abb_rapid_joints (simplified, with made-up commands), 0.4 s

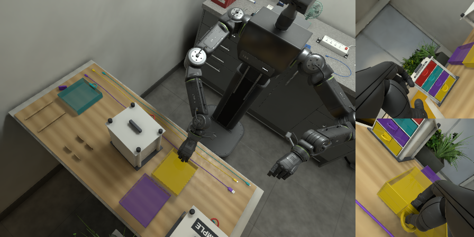R joints 77 7 -102 58 40 -43 70, 685 16 51, 16 5 -99, 97 16 17, 4, tips 12 29 105, 18 46 106, 4 45 105, -11 43 102, -23 40 91. L joints 45 69 -39 109 51 -40 21, 601 317 256, 51 -3 -86, -81 32 -49, 15, tips 14 -20 90, 14 -59 91, 5 -37 62, -8 -34 55, -18 -33 50. Torso joints 799. Base. Camera 1065 98 1010, -47 -22 -85, -61 78 14
T_ROB_R: MoveAbsJ [77.1,7.5,-102.3,57.9,40.4,-42.9,70.1], v10, fine, tool0;
T_ROB_R: g_MoveTo 3.8;
T_ROB_R: Set_thumb [12.2,29.3,104.5];
T_ROB_R: Set_index [17.7,46.1,106.5];
T_ROB_R: Set_middle [4.2,45.3,105.3];
T_ROB_R: Set_ring [-10.8,43.1,102.0];
T_ROB_R: Set_little [-22.7,40.0,91.2];
T_ROB_L: MoveAbsJ [45.0,69.3,-38.6,109.5,51.1,-39.5,20.7], v10, fine, tool0;
T_ROB_L: g_MoveTo 15.1;
T_ROB_L: Set_thumb [14.3,-19.9,90.4];
T_ROB_L: Set_index [14.4,-58.6,91.3];
T_ROB_L: Set_middle [5.2,-36.7,62.3];
T_ROB_L: Set_ring [-8.1,-33.8,55.4];
T_ROB_L: Set_little [-17.9,-32.6,49.7];
Set_torso [799.2];
Set_base [0.0,0.0,0.0];

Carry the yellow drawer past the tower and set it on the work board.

T_ROB_R: MoveAbsJ [76.8,6.0,-104.2,55.0,40.8,-41.0,71.4], v30, fine, tool0;
T_ROB_R: g_MoveTo 0.0;
T_ROB_R: Set_thumb [11.4,33.7,103.1];
T_ROB_R: Set_index [17.4,43.2,105.5];
T_ROB_R: Set_middle [4.1,44.8,104.8];
T_ROB_R: Set_ring [-10.2,42.6,101.5];
T_ROB_L: MoveAbsJ [45.0,69.3,-38.6,109.5,51.2,-39.6,20.7], v10, fine, tool0;
T_ROB_L: g_MoveTo 15.2;
T_ROB_L: Set_thumb [14.8,-19.3,90.5];
T_ROB_L: Set_index [14.7,-58.9,91.4];
T_ROB_L: Set_middle [5.2,-36.8,62.1];
T_ROB_L: Set_ring [-8.1,-33.8,55.1];
T_ROB_L: Set_little [-17.7,-32.6,49.8];
Set_base [0.1,-0.1,0.0];
